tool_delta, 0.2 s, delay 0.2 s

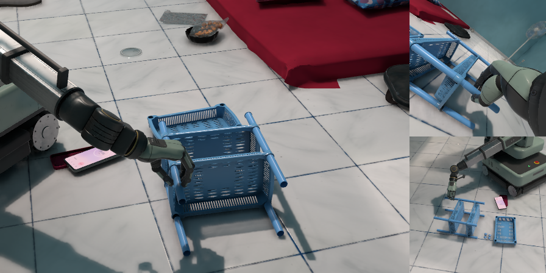R -73 829 1202, 25 97 7, 93 -26 27, 13, tips 15 31 124, 21 59 125, 5 58 125, -13 56 122. Camera 989, -1 51 86, 100 1 0

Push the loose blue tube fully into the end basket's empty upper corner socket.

R501500499501492498487t501522492i500487495m499493497r501496498
